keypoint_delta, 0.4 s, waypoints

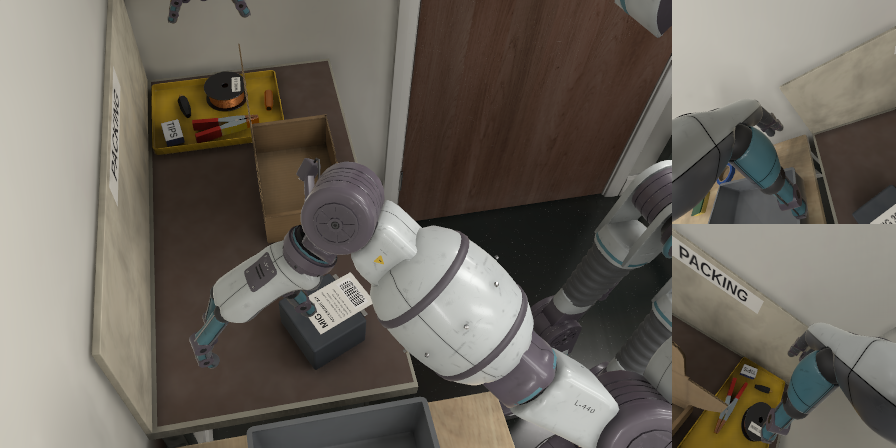R -260 798 1130, -4 100 2, -98 -3 -18, 85, tips 21 -14 152, 22 129 153, 9 55 93. L -107 789 420, 0 100 0, 91 0 42, 119, tips 22 14 152, 30 -130 154, 6 -130 154. Base. Camera 1888, 0 80 60, 100 0 0

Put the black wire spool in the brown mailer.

R502516506504497495512502498t500500500i500500500m500500500 L500499500499500499499500499 B500500500
